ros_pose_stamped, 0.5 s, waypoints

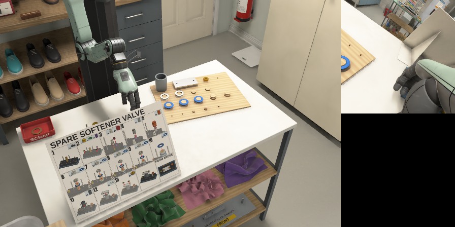R 414 373 67, 0 -1 -100, 84 55 0, 53, tips 19 20 149, 31 92 150, 8 92 150, -13 48 79. Base. Camera 1536 791 1042, -73 -16 -66, -20 98 -1
pose: {position: {x: 0.4137, y: 0.3732, z: 0.0668}, orientation: {x: 0.476, y: 0.879, z: -0.005, w: 0.004}}
gripper: {position: 0.0527}
thumb: {thumb_x: 0.0189, thumb_y: 0.0202, thumb_z: 0.1492}
index: {index_x: 0.0309, index_y: 0.0917, index_z: 0.1499}
middle: {middle_x: 0.0083, middle_y: 0.0922, middle_z: 0.1500}
ring: {ring_x: -0.0134, ring_y: 0.0482, ring_z: 0.0794}
base: {forward: 0.0000, left: 0.0000, turn_left: 0.000}

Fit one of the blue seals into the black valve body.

pose: {position: {x: 0.3264, y: 0.5454, z: 0.0621}, orientation: {x: 0.277, y: 0.961, z: -0.002, w: 0.001}}
gripper: {position: 0.0528}
thumb: {thumb_x: 0.0190, thumb_y: 0.0202, thumb_z: 0.1492}
index: {index_x: 0.0309, index_y: 0.0910, index_z: 0.1499}
middle: {middle_x: 0.0078, middle_y: 0.0928, middle_z: 0.1500}
ring: {ring_x: -0.0134, ring_y: 0.0481, ring_z: 0.0794}
